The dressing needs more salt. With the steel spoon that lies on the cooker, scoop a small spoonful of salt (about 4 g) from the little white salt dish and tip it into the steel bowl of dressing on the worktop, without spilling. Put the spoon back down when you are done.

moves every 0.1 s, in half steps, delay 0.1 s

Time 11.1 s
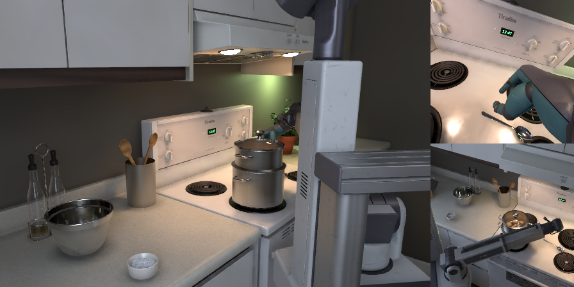C512 R555601646470592475436501577007t515529622i515566623m506536587r492531578l481532571e590561616

R545588527503494498500
R529574516
R515554506502498499500
R506536501
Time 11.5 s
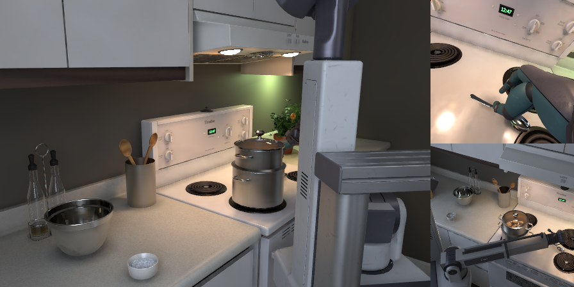C512 R562617650472593475434500575007t515529622i515566623m506536587r492531578l481532571e596575620

R503520500
hold
hold
hold
hold
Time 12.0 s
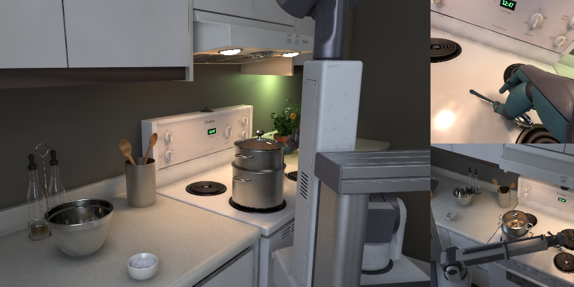C512 R562619650472593475434500575007t515529622i515566623m506536587r492531578l481532571e596577620

R500500500
R500504500
R500506500
R499508498
R499510498
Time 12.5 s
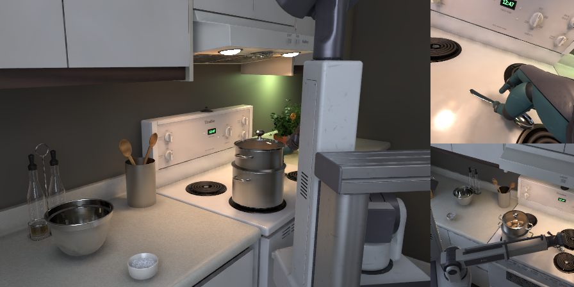C512 R562620650472593475434500575007t515529622i515566623m506536587r492531578l481532571e596578619

R500512497
R500512497
R500510497
R499510498
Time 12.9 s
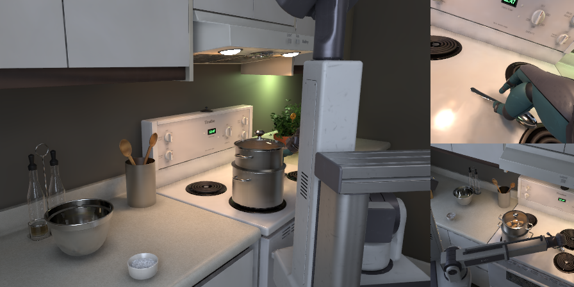C512 R562623649472593475434500575007t515529622i515566623m506536587r492531578l481532571e596580619

R499510498
R499512498
R502510499
R502510499
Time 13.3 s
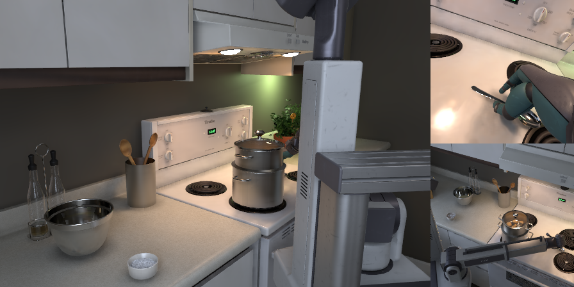C512 R561625649472593475434500575007t515529622i515566623m506536587r492531578l481532571e596582618

R500510500
R500510500
R501508502
R501506502
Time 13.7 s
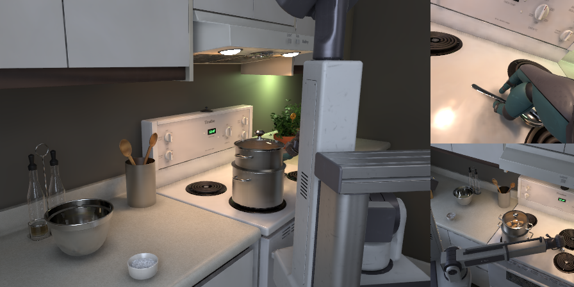C512 R561627649472593475434500575007t515529622i515566623m506536587r492531578l481532571e596584618

R500506500
R500506500
R502506499
R503506500
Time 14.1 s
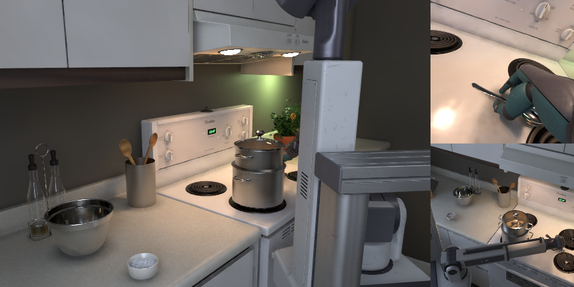C512 R561628648472593475434500575007t515529622i515566623m506536587r492531578l481532571e596585618

R501506502
R501506502
R500506500
R501500502
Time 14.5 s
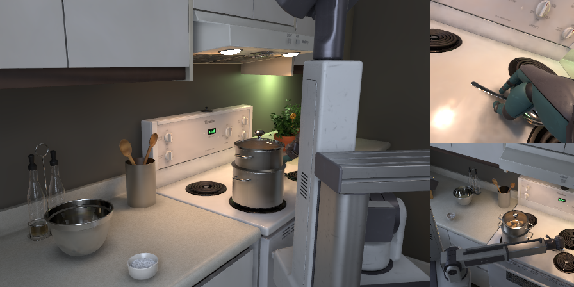C512 R561629648472593475434500575006t515530622i515566623m506536587r492531578l481532571e596586618

hold
R500500500
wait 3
Ri500499500
Rt500504500i501496499
Rt500505500i501495499
